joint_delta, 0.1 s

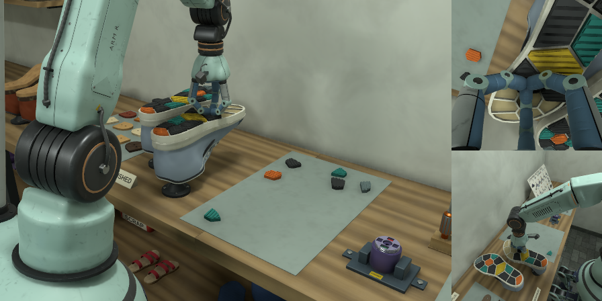R joints -21 9 105 -4 55 -70, 399 156 171, 0 1 -100, -6 100 1, 0, tips 0 -9 133, 7 3 134, -6 3 134. Torso joints 184. Base. Camera -301 -620 542, 63 66 -41, 72 -70 0

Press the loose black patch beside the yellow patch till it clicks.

R501512506499484501500t500502498i495498497m505498497 B500500500
